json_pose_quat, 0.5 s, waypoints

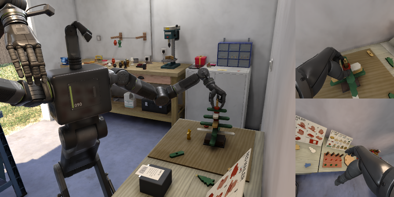R 438 -262 603, 0 0 -100, 100 0 0, 96, tips 15 -12 123, 21 106 124, 4 106 125, -13 107 122, -28 104 102. L 346 672 239, 25 -43 -87, -86 -51 0, 15, tips 16 -24 124, 15 -64 125, 6 -45 62, -10 -42 56, -22 -42 51. Base. Camera 1117 -381 739, -77 55 -33, 60 80 -4
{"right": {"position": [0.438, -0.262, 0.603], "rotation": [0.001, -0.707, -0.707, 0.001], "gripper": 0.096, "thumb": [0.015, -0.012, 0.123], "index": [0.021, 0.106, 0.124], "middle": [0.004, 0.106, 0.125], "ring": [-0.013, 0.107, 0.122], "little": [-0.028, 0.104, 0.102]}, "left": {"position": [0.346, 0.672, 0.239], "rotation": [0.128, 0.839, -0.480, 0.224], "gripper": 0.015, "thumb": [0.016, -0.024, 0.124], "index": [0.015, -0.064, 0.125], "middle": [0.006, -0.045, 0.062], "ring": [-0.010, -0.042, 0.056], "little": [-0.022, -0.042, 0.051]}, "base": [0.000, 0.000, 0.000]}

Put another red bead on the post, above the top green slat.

{"right": {"position": [0.439, -0.261, 0.603]}, "left": {"position": [0.346, 0.673, 0.239], "rotation": [0.128, 0.839, -0.480, 0.223], "gripper": 0.019, "thumb": [0.016, -0.021, 0.124], "index": [0.016, -0.067, 0.125], "middle": [0.006, -0.044, 0.063], "ring": [-0.010, -0.041, 0.056], "little": [-0.021, -0.041, 0.051]}}
